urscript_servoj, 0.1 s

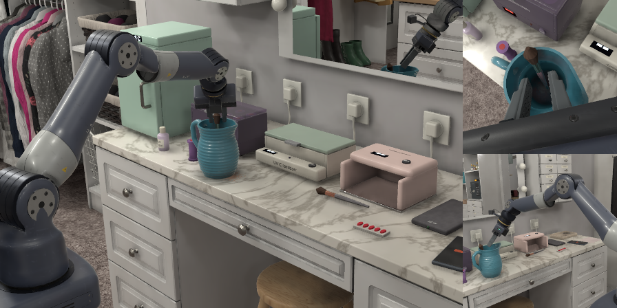R joints -10 53 48 27 52 129, 738 207 170, 40 44 -80, 75 -66 2, 26. Torso joints 426. Camera -487 -1317 771, 60 72 -34, 76 -65 -4
servoj([-0.1824, 0.9251, 0.8369, 0.4755, 0.9033, 2.2569])
rq_move(195)
set_torso([0.426])

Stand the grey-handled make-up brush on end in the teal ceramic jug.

servoj([-0.1760, 0.9090, 0.7819, 0.3796, 1.0114, 2.2046])
